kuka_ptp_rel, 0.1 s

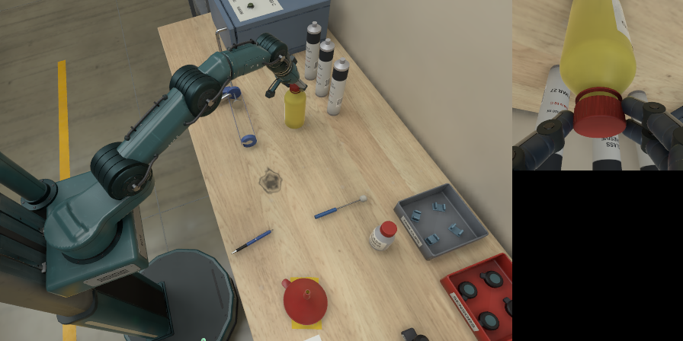R joints -26 2 64 41 3 47 -97, 699 298 1061, 41 23 -88, -48 88 0, 33, tips 0 -23 122, 10 24 123, -10 24 123. Torso joints 802. Camera 390 -387 1784, 10 51 -85, 94 -33 -8

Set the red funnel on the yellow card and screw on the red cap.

GRIP(15.8)
SET_thumb({thumb_x 0.0, thumb_y 13.7, thumb_z -5.3})
SET_index({index_x 0.0, index_y -10.8, index_z -3.3})
SET_middle({middle_x 0.0, middle_y -9.4, middle_z -2.9})
